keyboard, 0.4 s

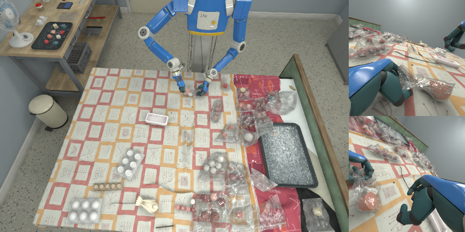R 42 1209 959, 0 100 0, 42 0 -91, 17, tips 17 24 106, 17 70 107, 6 44 75. L 171 1313 998, -81 55 -23, -27 0 96, 0, tips 18 -42 105, 19 -55 107, 6 -45 63. Base. Camera 2072, -1 86 51, 100 1 0

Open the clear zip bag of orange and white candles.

R> x1 L> d3 w2 e11
